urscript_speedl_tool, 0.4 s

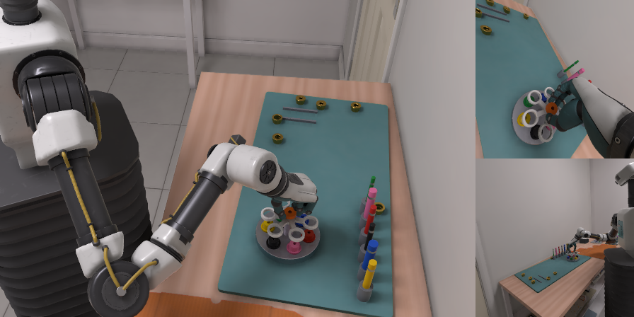R 115 867 742, 0 100 1, 88 0 47, 20, tips 15 27 124, 24 62 125, 7 62 125, -10 42 56, -22 42 51. Base. Camera 970, 0 69 72, 100 0 0

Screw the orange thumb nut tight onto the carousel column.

speedl(in_tool([-0.001, 0.009, 0.000, 0.00, 0.00, 0.00]), a=5)
rq_move(204)
set_thumb([-0.004, -0.033, 0.009])
set_index([0.003, 0.018, 0.005])
set_middle([0.001, 0.016, 0.006])
set_ring([0.000, 0.000, 0.000])
set_little([0.000, 0.000, 0.000])
set_base([0.000, 0.000, 0.000])
